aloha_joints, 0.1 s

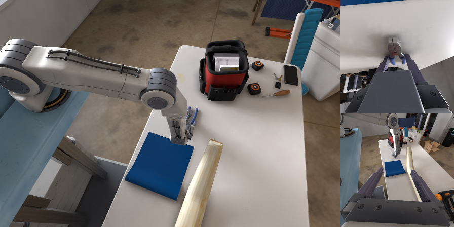R joints 57 20 144 47 72 17, 493 -200 452, 29 83 -47, 93 -36 -7, 80. L joints 12 96 79 -101 44 -7, 668 435 15, 5 71 -70, -100 7 0, 48. Torso joints 941. Camera 716 -46 865, -15 50 -85, 97 26 -2
[0.205, 1.673, 1.383, -1.766, 0.771, -0.118, 0.60, 0.993, 0.355, 2.516, 0.828, 1.261, 0.302, 1.00, 0.941]

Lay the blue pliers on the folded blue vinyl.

[0.206, 1.654, 1.406, -1.767, 0.764, -0.118, 0.48, 0.992, 0.354, 2.516, 0.828, 1.261, 0.303, 1.00, 0.941]
